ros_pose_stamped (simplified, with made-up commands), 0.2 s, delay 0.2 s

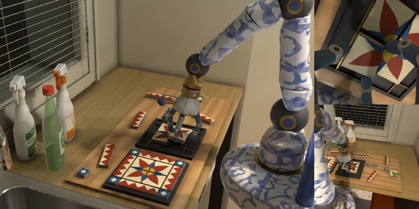R 373 114 58, 13 10 -99, 25 -97 -6, 58, tips 0 -34 146, 34 19 147, -34 19 147. Base. Camera -154 1077 725, 48 -75 -45, -83 -56 4
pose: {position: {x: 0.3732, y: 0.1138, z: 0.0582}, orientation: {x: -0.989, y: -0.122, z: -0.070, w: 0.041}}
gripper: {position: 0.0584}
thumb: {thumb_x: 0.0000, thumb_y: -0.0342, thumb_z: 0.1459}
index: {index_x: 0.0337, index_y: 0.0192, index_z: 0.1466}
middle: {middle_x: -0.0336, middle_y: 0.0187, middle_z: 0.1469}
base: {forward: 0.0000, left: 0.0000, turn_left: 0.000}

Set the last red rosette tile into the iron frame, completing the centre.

pose: {position: {x: 0.3733, y: 0.1149, z: 0.0508}, orientation: {x: -0.989, y: -0.122, z: -0.069, w: 0.037}}
gripper: {position: 0.0433}
thumb: {thumb_x: 0.0000, thumb_y: -0.0306, thumb_z: 0.1452}
index: {index_x: 0.0229, index_y: 0.0156, index_z: 0.1445}
middle: {middle_x: -0.0226, middle_y: 0.0151, middle_z: 0.1447}
base: {forward: -0.0001, left: 0.0001, turn_left: 0.000}
